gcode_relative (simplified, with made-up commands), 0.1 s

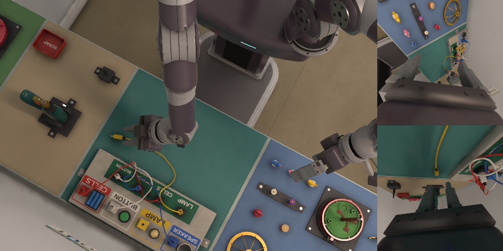R 468 -116 80, 30 -63 -71, 89 45 -3, 29. L 340 346 259, 45 -36 -82, 73 -38 57, 94. Base. Camera 606 147 1385, -19 -10 -98, -48 87 1

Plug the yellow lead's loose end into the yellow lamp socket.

T1 G91 G1 X-0.9 Y-3.4 Z-9.2 A0.4 B-0.1 C-2.1 S28.9
